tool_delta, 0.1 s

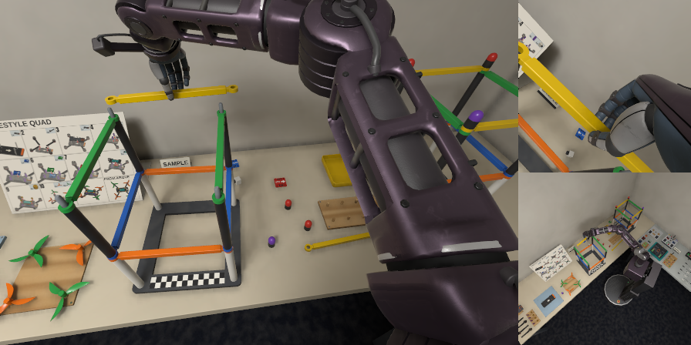R -186 277 487, 1 100 0, -27 1 96, 9, tips 13 28 104, 18 50 105, 3 50 105, -10 49 102, -24 47 91. Base. Head -23 47. Camera 1481, 0 73 68, 100 0 0

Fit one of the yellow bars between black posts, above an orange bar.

R522521506499500516491t499512496i499492497m500497499r500498499l500500500 E500501
